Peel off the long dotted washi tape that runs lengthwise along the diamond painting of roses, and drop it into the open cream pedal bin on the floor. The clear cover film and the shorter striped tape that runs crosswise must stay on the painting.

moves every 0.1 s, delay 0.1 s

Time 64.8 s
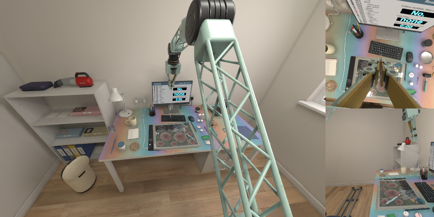C534 R518603491498598520600500509001e535493361

R480489449488500499500
R481489451489500500500
R482490454489500500500
R485492463491500499500
R488495472492500499500
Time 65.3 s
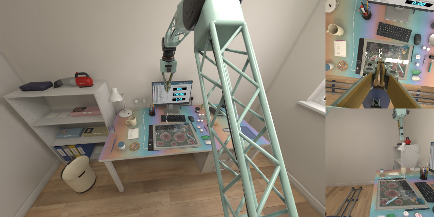C534 R508597466500600505600500509001e530483350

R493498484
R498500495
hold
hold
hold
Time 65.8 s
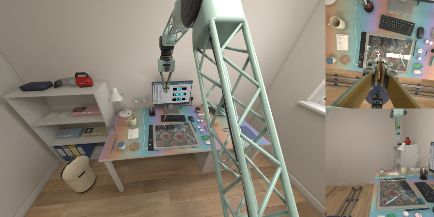C534 R506595460500600500600500509001e529482347

hold
hold
hold
hold
hold
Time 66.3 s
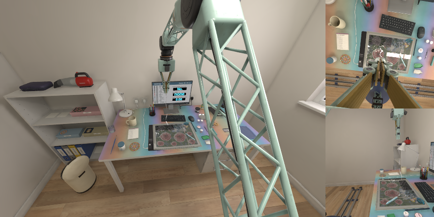C534 R506595460500600500600500509001e529482348

hold
B500501500
B500505500
B500511500
B500517500
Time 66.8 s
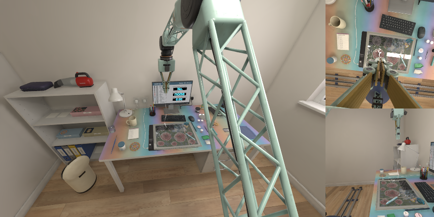C534 R506595460500600500600500509001e529482348

B500522500
B500527500
B500533500
B500538500
B500543500
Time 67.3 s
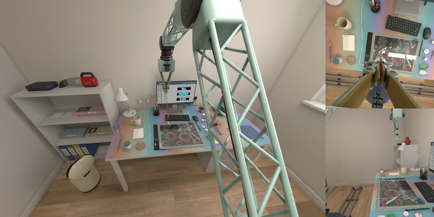C534 R506595460500600500600500509001e531482348

B500547500
B500551500
B500555501
B500558501
B500561500
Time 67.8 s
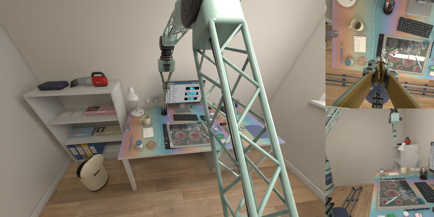C534 R506595460500600500600500509001e532482348

B500564500
B500566500
B500568500
B500570500
B500570500
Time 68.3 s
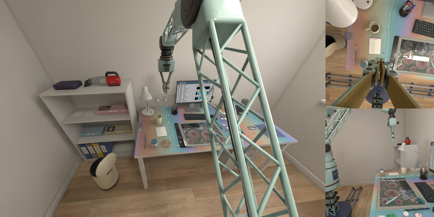C534 R506595460500600500600500509001e532482348

B500570500
B500571501
B500571501
B500570500
B500567500
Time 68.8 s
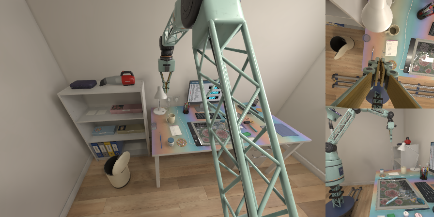C534 R506595460500600500600500509001e533482348

B500566500
B500564500
B500561500
B500558500
B500554500
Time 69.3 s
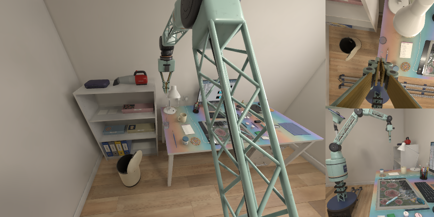C534 R506595460501600500600500509001e532482348

R500500500500500501500 B500550500
B500546501
B500542501
B500538500
B500532500
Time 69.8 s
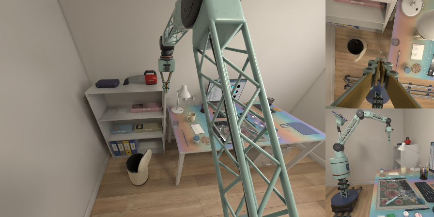C534 R506595460500600500600500509001e531482348

B500527500
B501522500
B501516500
B499510500
B499505500
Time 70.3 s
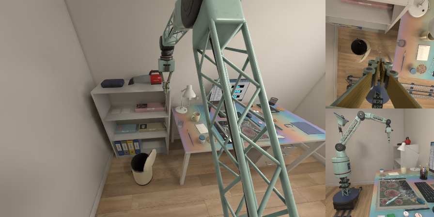C534 R506596460500600500600500509001e530482348

hold
hold
hold
hold
hold
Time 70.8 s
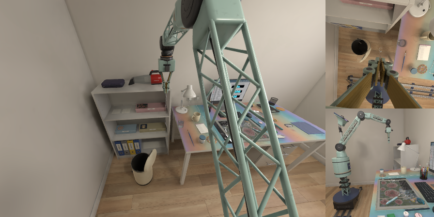C534 R506595460500600500600500509001e529482348

hold
hold
hold
hold
R490506496
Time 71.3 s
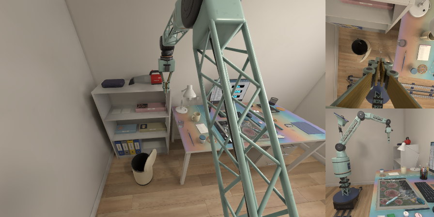C534 R506595460500600500600500509001e529482348

R479512492
R468519488
R463522487
R459524485
R457524484
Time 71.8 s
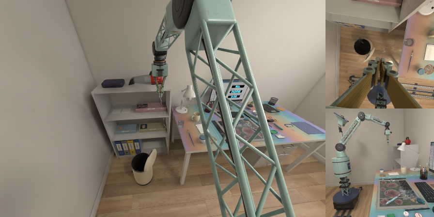C534 R492604455500600500600500509001e523482347

R456525483
R456525484
R456526484
R457525484
R457524484
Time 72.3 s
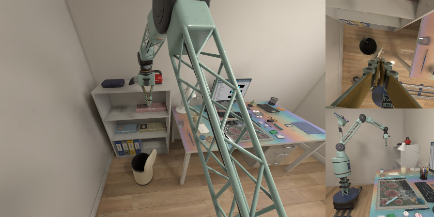C534 R468618446501600500600499509001e510485346

R457525484
R456526484
R457525484
R461522485
R467519487
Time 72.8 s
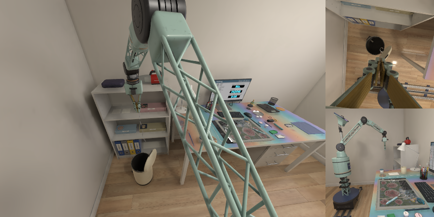C534 R445631437501600500600499509001e496491346

R474515491
R481510494
R490506496
hold
hold
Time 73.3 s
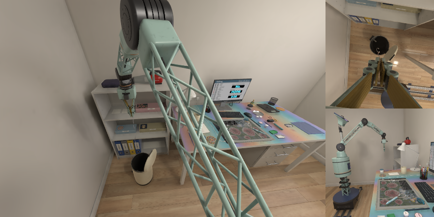C534 R434638433501600500600499509001e488495346

hold
hold
hold
hold
hold
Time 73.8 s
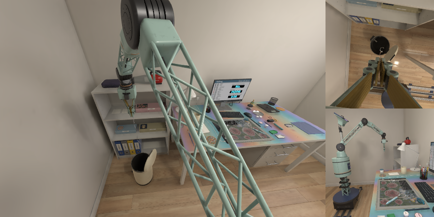C534 R434637433500600500600500509001e488495346

hold
hold
hold
hold
hold
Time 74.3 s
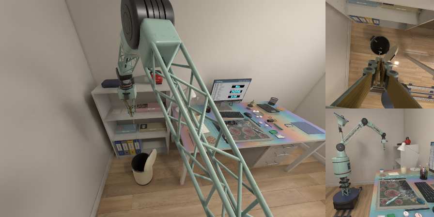C534 R434637433500600500600500509001e488495346

hold
hold
hold
hold
hold
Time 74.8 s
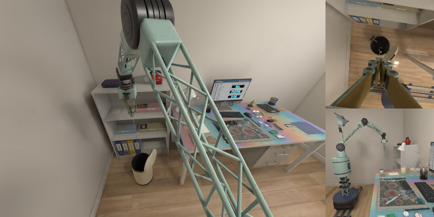C534 R434637433500600500600500509001e488495346

hold
hold
R500513500
R500528499
R499543498
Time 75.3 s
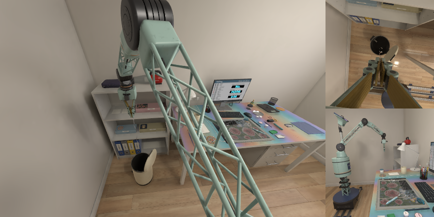C534 R434641434500600500600500509001e488495347

R499548497
R499553497501500500500
R500556497
R500556497
R500556498
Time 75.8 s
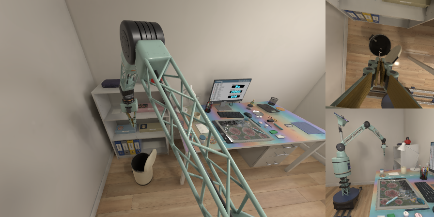C534 R434666432501600499600500509001e482507355

R500556498
R500556498
R500556499
R500556499
R500556499
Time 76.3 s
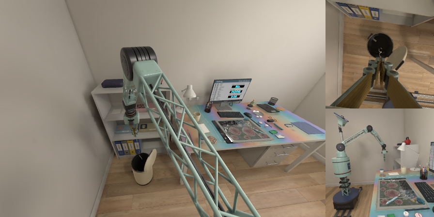C534 R434699431501600499600499509001e475524364

R500556499
R500556500
R500556500
R500556500
R500556500
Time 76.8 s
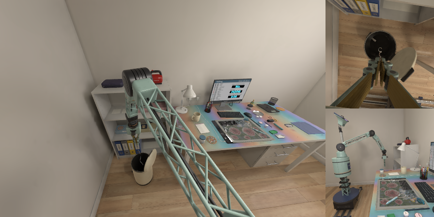C534 R434727431501600499600499509001e470546374

R500556500
R500556500
R500553500
R500548500
R500540500
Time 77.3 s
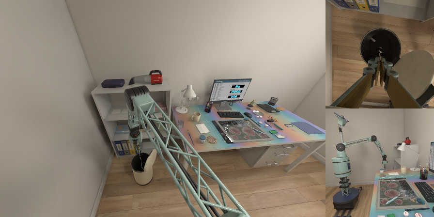C534 R434759431501600499600499509001e466571380

R500530500
R500515500
hold
hold
hold
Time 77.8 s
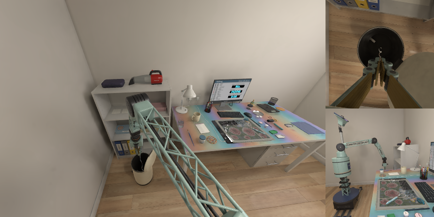C534 R434770431500600500600500509001e464583382

hold
R499500501500500500538
hold
R500500500
hold
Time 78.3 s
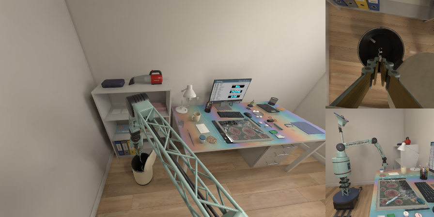C534 R434770431500600500600500509013e464583382

hold
hold
hold
R500492500
R500479500
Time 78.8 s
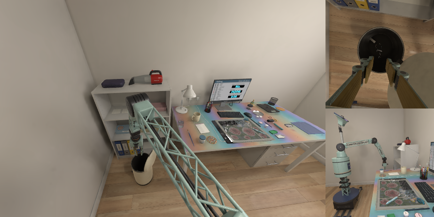C534 R434770431500600500600500509040e464582382

R500464500
R500455500
R500448500
R500445500
R500446500
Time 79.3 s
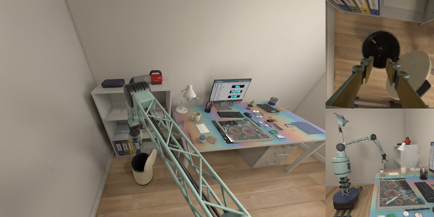C534 R434748431499600501600500509040e466565379

R500450500
R500457500
R500466500
R500480500
hold
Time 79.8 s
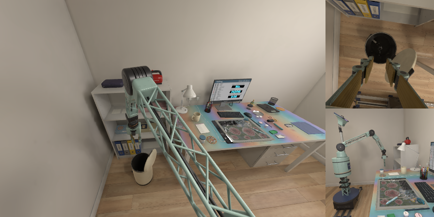C534 R434725431500600501600500509040e470544373

R500499500
hold
hold
hold
hold
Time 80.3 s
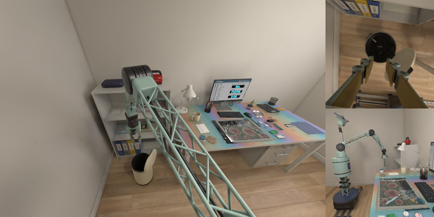C534 R434724431500600500600500509040e470543372

hold
hold
hold
hold
hold
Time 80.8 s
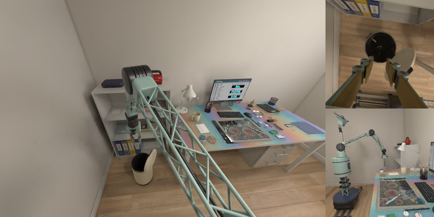C534 R434724431500600500600500509039e470543372

done
